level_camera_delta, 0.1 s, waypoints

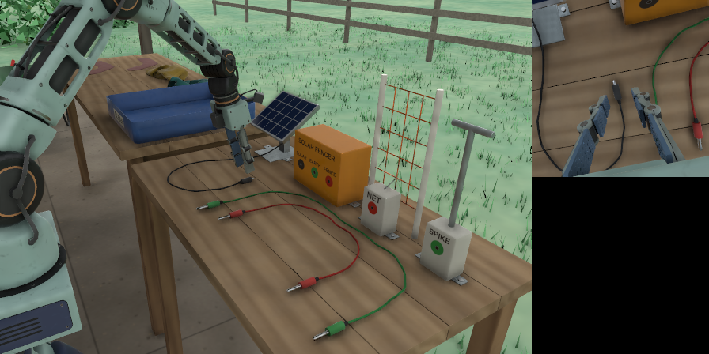R -61 483 1093, 19 97 13, 56 0 -83, 42. Base. Camera 1415, 0 44 90, 100 0 0

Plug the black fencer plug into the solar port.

R504518505501500499500 B500500500
